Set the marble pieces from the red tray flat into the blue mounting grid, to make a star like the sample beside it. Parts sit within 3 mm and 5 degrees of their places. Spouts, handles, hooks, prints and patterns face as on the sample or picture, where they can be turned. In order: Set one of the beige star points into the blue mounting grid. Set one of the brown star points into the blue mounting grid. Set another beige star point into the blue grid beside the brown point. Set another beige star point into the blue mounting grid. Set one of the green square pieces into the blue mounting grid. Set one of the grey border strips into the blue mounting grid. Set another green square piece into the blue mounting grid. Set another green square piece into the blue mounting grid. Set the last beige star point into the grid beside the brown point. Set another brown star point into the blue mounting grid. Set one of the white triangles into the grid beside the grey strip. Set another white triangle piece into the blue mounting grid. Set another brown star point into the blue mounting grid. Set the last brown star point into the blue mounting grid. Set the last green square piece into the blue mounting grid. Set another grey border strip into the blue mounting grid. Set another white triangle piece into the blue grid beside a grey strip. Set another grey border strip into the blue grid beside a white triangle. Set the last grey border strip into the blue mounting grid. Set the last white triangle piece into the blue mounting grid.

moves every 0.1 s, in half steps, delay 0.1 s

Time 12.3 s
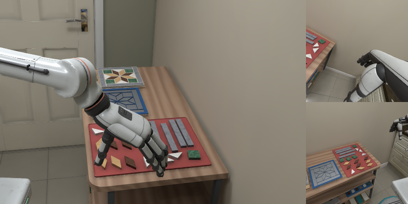C530 R492656439501600500600499500136t521485675i530648677m506649678r482650673l460647646e355587440

hold
R500504500
R500516500e500518500
R498534499e500536500
R498546499e500544500
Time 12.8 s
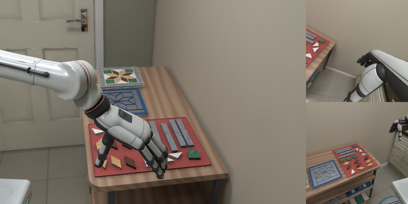C530 R492661439500600500600500500136t521485675i530648677m506649678r482650673l460647646e356591440

R500550500e500542500
R500546500e500542500
R498542499e500542500
R498540499e500542500
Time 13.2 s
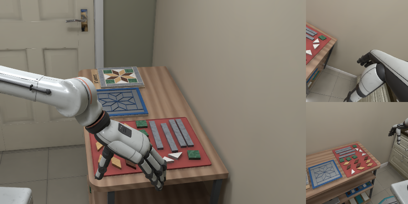C530 R492671439501600500600499500136t521485675i530648677m506649678r482650673l460647646e356600440

R498536499e500542500
R498526499e500540500
hold
hold
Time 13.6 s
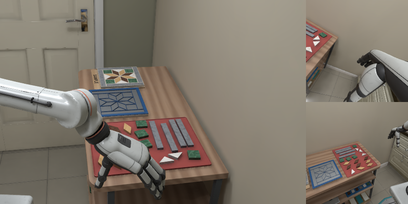C530 R492677439500600500600500500136t521485675i530648677m506649678r482650673l460647646e355607440

hold
R500502500
hold
B500501500
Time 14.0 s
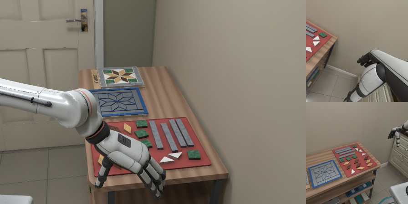C530 R492677439501600500600499500136t521485675i530648677m506649678r482650673l460647646e356607440

B499508500
B497517500
B497519500
hold
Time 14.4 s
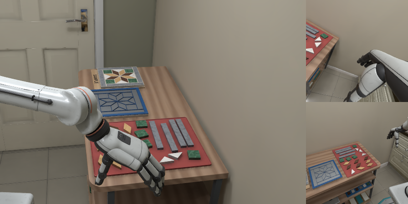C530 R491677445501600500600499500136t521484675i530648677m506649678r482650673l460647646e355607446

hold
hold
hold
hold
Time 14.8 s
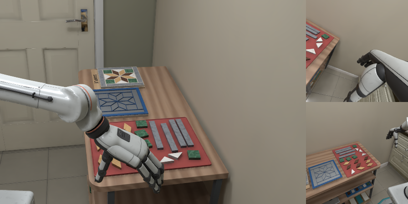C530 R491677445501600500600499500136t521484675i530648677m506649678r482650673l460647646e355607446

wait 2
Rm500498500
Ri497500500m500479499r500489502l500498501
Ri494500500m500442482r500447494l502472509
Ri493500499m502423449r502412457l508428497
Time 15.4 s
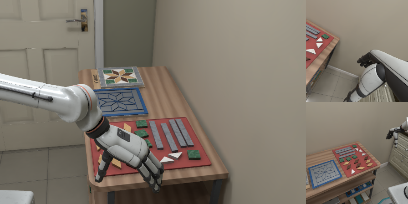C530 R491677445501600500600499500130t521485675i527648677m505624675r482632674l461640649e355607446

Ri494500499m503438433r503424428l510412459
Rm503471448r502462435l506441434
Rr501493467l502479446
Rm500499493l500500475
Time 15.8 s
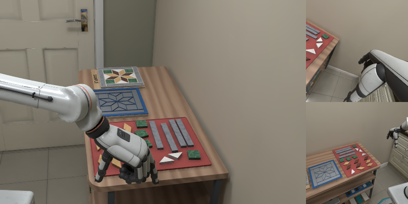C530 R491677445501600500600499500100t521484675i521648676m509562608r485556601l469554593e355607446

Rr501500497l502500496
Rr501500497l501500497
Rr501500497l501500497
Rr500500497l500500498
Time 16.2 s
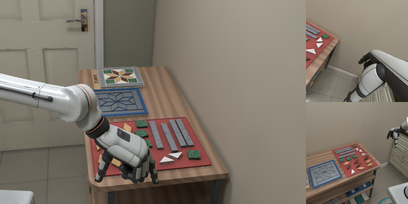C530 R491677445501600500600499500100t521484675i521648676m508562606r486556598l470554587e355607446

Rr500500497l500501498
hold
Rr500501498
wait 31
R499500502t500504501i500489502
R501502506500498500500t500510501i500483502
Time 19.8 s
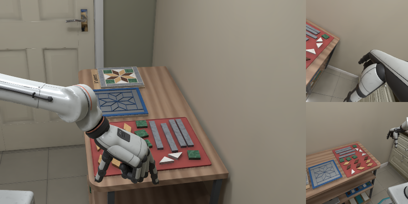C530 R491677445501600500600499500098t522485675i521646676m508562606r486557594l470555585e355607446

R501508514500494500500t500511501i500483501
R501514524500488500500t500513500i500487500
R501520537500484500500t500512500i500487500
R502524548500482500500t499513500i500486500
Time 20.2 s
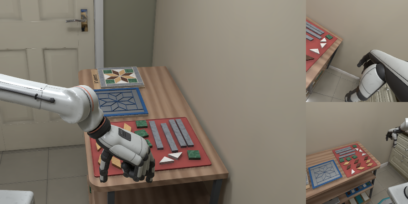C530 R491679449500600499600500506075t522499677i521627678m508562606r486557594l470555585e355607446

R500528557501478498500t500513500i500487498
R498532563501474498500t500512500i500487489
R496534564503474500500t500511500i501487482
R494534565503474500500t500510497i502489482
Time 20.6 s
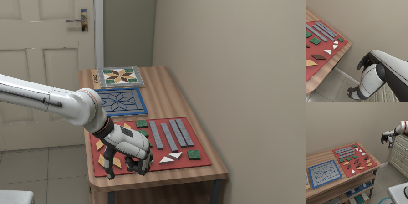C530 R491687464500600499596500526047t521516677i522605667m508562606r486557594l470555585e359606444

R491532565503474500500t500510490i502490489
R488532565503474500500t501511482i501496496
R488532565503474500500i501497499
R486532564503474500500t501508487i500496500
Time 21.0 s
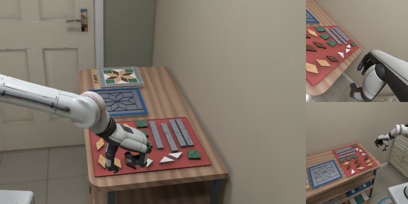C530 R489695479500600499589500545029t522530661i524598657m508562606r486557594l470555585e363606443

R482532563503474500500t502510494
R478534562503474500500t500504501i501495498m500500498r500500498l501500499
R473534558503474500500t500497500i500499500m501500500r500500499l501500500
R468534554503474500500t500498499
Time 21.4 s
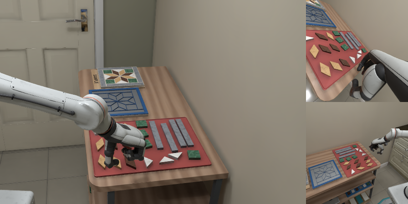C530 R485702493501600499578500562021t523535657i525593656m509562604r486557593l470555584e367605443

R468532554503474500500m500500501r500500501l500500501
R473532555503474500500t501504499
R481528552503478500500t501506498i501496498m500500499r500500499l500500499
R488524547503482500500t500504500i500500499m500500501r499500500l501500500
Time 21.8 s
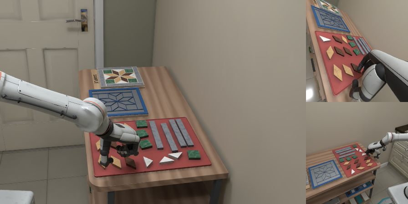C530 R479709505501600499565500576019t524537655i524594657m509562605r486557594l470555585e372605444

R492518535503486500500t500502500m500500501l501500500
R494514523503488500500m500500501r500500501l500500501
R496506515503492500500
R498502509502496501500i500500501
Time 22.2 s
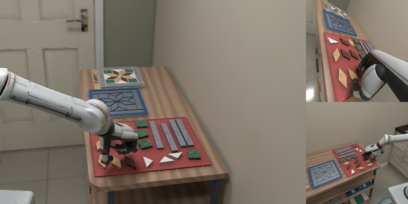C530 R478713511501600500558499582017t524539655i524594656m509562606r486557594l470555585e376605445

R499500504
hold
hold
hold
R498500499
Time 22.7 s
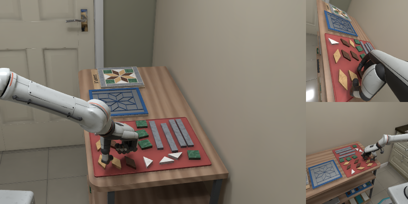C530 R478713512501600500557500582018t524539655i524594657m509562606r486557594l470555585e376605446

hold
R498502499
R498506499500498500500
R498514499
R500520500
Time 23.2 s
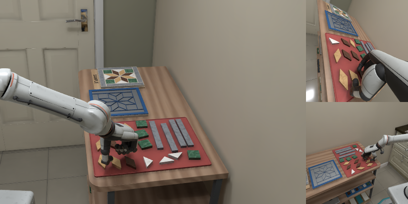C530 R478714512501600500557500582018t524539655i524594657m509562606r486557594l470555585e377605446

R501522498
R500518497
R498512499
R498506499
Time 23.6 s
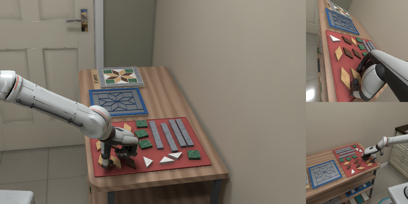C530 R478719512501600500557500582018t524539655i524594657m509562606r486557594l470555585e380605447

hold
hold
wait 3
R498498496
hold
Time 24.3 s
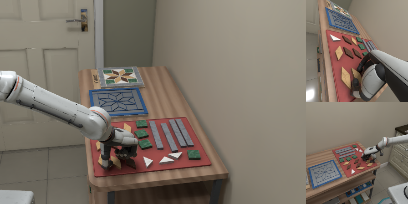C530 R478720512501600500557500582018t524539655i524594657m509562606r486557594l470555585e379605447

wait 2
Rt500505500i500495500
hold
Ri501494500
Rt500499500i501494500
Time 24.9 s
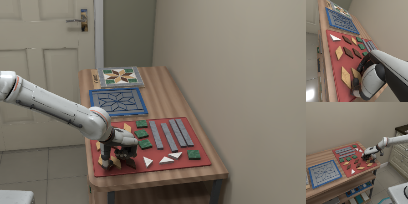C530 R478719512501600500557500582012t524543655i524591657m509561606r486557594l470555585e379605447

Rt500499499i500497498m500500499r500500499l500500499
Rt501503498i501496497m500500496r500500496l501501497
Rt502507497i501496497m500499495l501501496
Rt501507498m500500495r500500496l501501496
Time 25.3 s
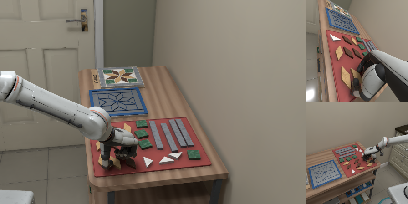C530 R478720512501600500557500582013t524541654i525588656m509562603r486557592l470556583e379605447

Rt501508498i501494498m500500495r500500496l501501496
Rm500500495r500500496
R498494499m500500496r500501496l501501497
R500490500i501493497m500500496r500501496l500501497
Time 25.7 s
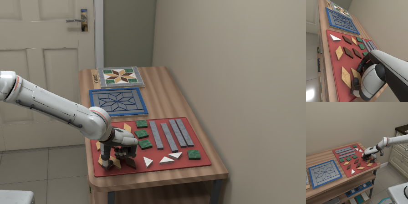C530 R478719512501600500557500582012t525542655i525589657m509561597r486557587l470557578e379605447

R499480502500498500500m500500496r500501496l500501497
R498466506m500500496r499501496l500501497
R497460516501496498500m500501496r499501496l500501497
R495462532500494500500
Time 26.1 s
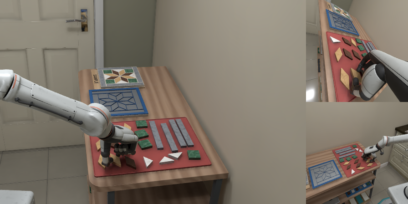C530 R477714513501600500556499583012t525542655i525589657m509561592r486558582l470559575e377605446

R491472549500490500500m500502498r500502498l500501498
R488482568500484500500
R484490585502482501500
R483494600502480501500m500501499r499502499
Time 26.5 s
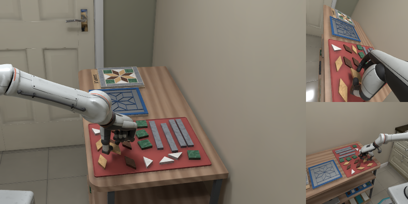C530 R475709526501600500547500588013t525542655i525589657m509563589r486560580l469560572e381605449

R483498603503478500500
R482498604503478500500
R482498604503478500500
R482498604503478500500
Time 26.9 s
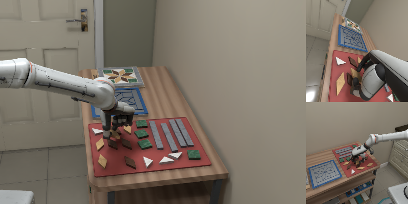C530 R471709549501600499532501595013t525542655i525589657m509564589r485561579l469560572e391608458

R483498603503480500500
R482498604504480501500
R482498604504478501500
R481498606504478498500
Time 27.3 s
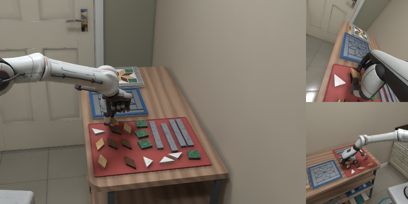C530 R467709573500600499516501599013t525542655i525589657m509564589r485561579l469560572e400613471

R482498604504478498500
R482498604504478501500
R483498605504478501500
R483498605504478501500
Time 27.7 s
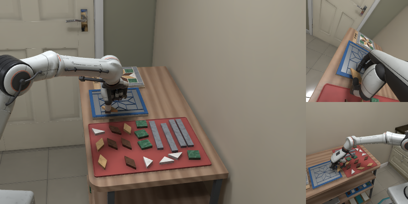C530 R463709596500600499499501600013t525542655i525589657m509564589r485561579l469560572e407623487

R484500598504480501500
R486504587503484500500
R487506570504486498500
R491506552506490499500
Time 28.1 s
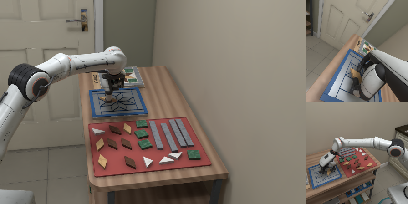C530 R460710617501600499485501599013t525542655i525589657m509564589r485561579l469560572e412637501

R495508535504494501500
R498508522503496500500
R498506512
R499500504
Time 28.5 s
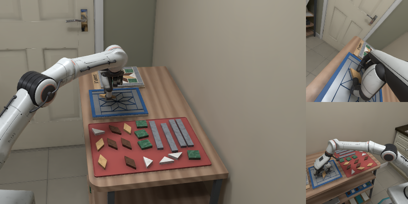C530 R459712624501600500480500598013t525542655i525589657m509564589r485561579l469560572e414642505

R500498500
hold
hold
R498496499
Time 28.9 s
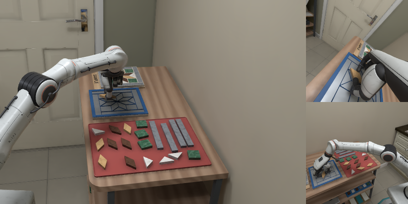C530 R459712625501600501480500598013t525542655i525589657m509564589r485561579l469560572e414643506

hold
R498500499
R498502499
R499506502
R497508500
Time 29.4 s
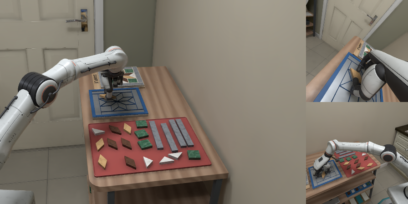C530 R459713625501600501480500598013t525542655i525589657m509564589r485561579l469560572e414643506

R498510499
R500510497
R500510497
R498506499
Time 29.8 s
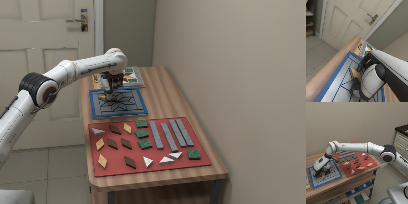C530 R459716625501600501480500598013t525542655i525589657m509564589r485561579l469560572e414644506

R497502497
hold
hold
hold
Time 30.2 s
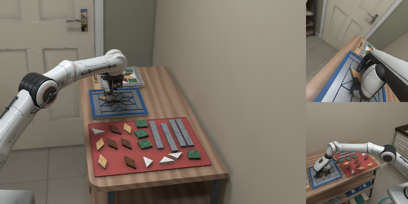C530 R459717625501600501480500598013t525542655i525589657m509564589r485561579l469560572e414644506

hold
Rt500506497i500495498
Rt500502499i500498499
Rt500499500i500501500
Rt500498500
Rt500497500i500503500
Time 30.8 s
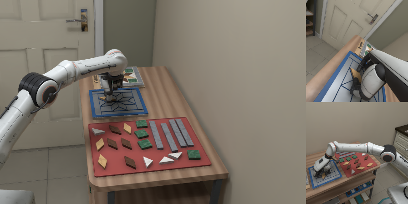C530 R459717625501600501480500598014t525542655i525589657m509564589r485561579l469560572e414644506

Rt500497500i500505500m500499505r500498503l501498503
Rm500497510r500499505l500498504
Rm500497511r501496507l501497508
Rt499500500i499500500m500499510r500498508l500499504
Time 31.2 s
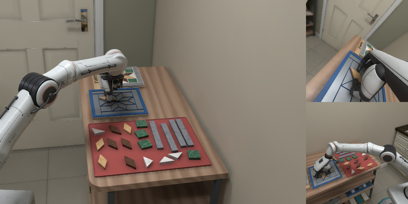C530 R459717625501600501480500598018t524539655i525594657m509562596r486559583l469558575e414644506

R498492499t500501500m500500507r500500506l500499503
R500484497r500501505l500500502
R499478494500502500500r500500503
R500478487m500501501r500500503l501500502
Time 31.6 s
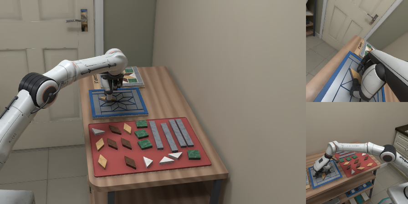C530 R459715625501600501480500598017t524539655i524594657m509561604r486558591l469557580e414643506

R503478474500506500500r500499502l501500502
R509480461500510500500l501500502
R511484442500516500500l500500502
R515492425500520500500l500499502
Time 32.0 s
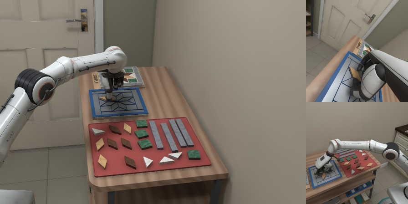C530 R460711619501600501486499599017t524540655i524594657m509562605r486557593l470557583e412634499

R517494410500524500500
R519496404500526500500l501499501
R519496402497526500500
R519498402497526500500
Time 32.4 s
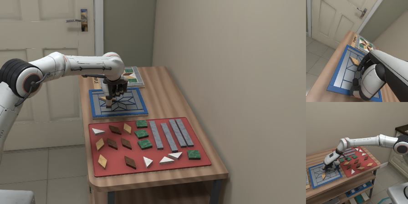C530 R465710599500600502505498600017t524540655i524594657m509562605r486557594l470556584e405620484

R520500403497526500500
R520500403497526500500
R518504412497522500500
R516508427498518499500
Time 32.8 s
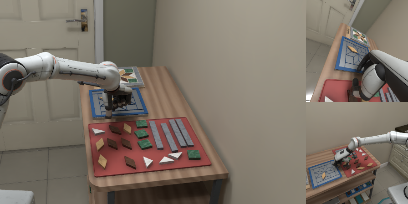C530 R469710578500600502525498597017t524540655i524594657m509562605r486557594l470555585e399612471

R513514443497514497500
R509516458497512500500
R504516473497508500500
R503512484
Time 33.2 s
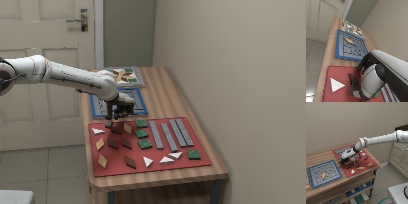C530 R472714567500600501536499593017t524540655i524594657m509562605r486557594l470555585e396610466

R502506491
R499504494
R500500497500502500500
hold
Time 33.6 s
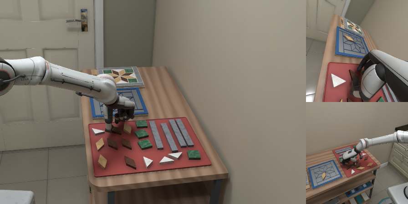C530 R472716565500600501536499593017t524540655i524594657m509562605r486557594l470555585e396610466

hold
hold
R497506497500498500500
R497512497
R500514497
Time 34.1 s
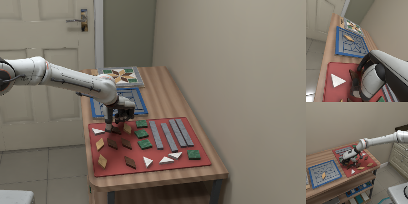C530 R472717565500600501536499593017t524540655i524594657m509562605r486557594l470555585e397611466

R500512497
R498510499
hold
R498500499
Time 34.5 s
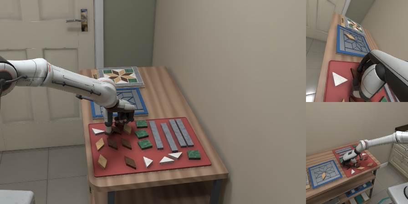C530 R472719565500600501536499593017t524540655i524594657m509562605r486557594l470555585e398611467

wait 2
Rt500505500i501495500
hold
Ri501495500
Rt500498500i500499500
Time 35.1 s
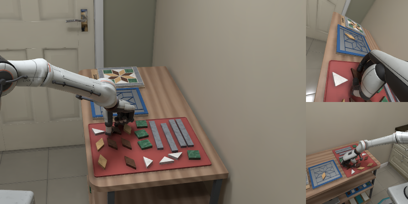C530 R472720565500600501536499593013t524543655i525591657m509562605r486557594l470555585e398611467

Rt500500499i500497499m500500499r500500499l500500499
Rt500503498i500495498m500500496r500500496l500500497
Rt500502498i500497498m500500495l501500496
Rt501505498i501495498m500500495r500500496l501501496
Rm500500496r500500496l501501496
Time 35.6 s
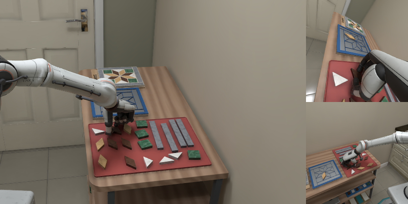C530 R472720565500600501536499593013t524542654i525589656m509562601r486557590l470556581e398611467

Rt501506498i501494498m500500496r500500496
R500494497t501507498m500500496r500501496l500501497
R500490497t501508498i501493498m500500496r500501496l500501497
R500478500i501493497m500500496r500501496l500501497
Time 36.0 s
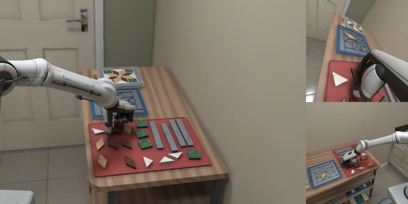C530 R472719565500600501536499593013t525542655i525589657m509562596r486557585l470557577e397611467

R499466504m500500496r499501496l500501497
R500460516500502500500
R502464530500504500500m500501497r499502498l500501498
R503472547500506500500
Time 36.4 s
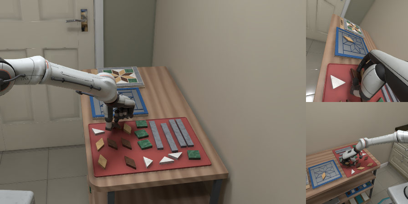C530 R473712568500600501537499593013t525542655i525589657m509562591r486558581l469558574e397611467

R503482562500506500500
R508488576498508499500t500508497m500501499r500502499l500501499
R509494587500510500500
R508498594501512498500
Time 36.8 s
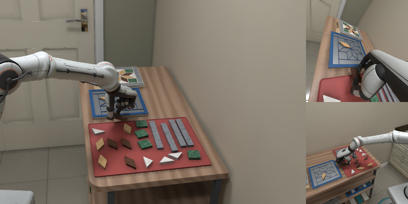C530 R474709583500600499543501590013t524542655i525589657m509564589r486560580l469559573e401616477

R508500594503512497500
R506500588503512497500
R506502578503510497500
R503506562503508500500
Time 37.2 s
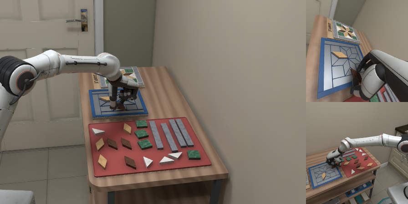C530 R476710603500600499551501586013t524542655i525589657m509564589r486561580l468560572e406625491

R503508547
R500508531504504498500
R500508518
R500504510
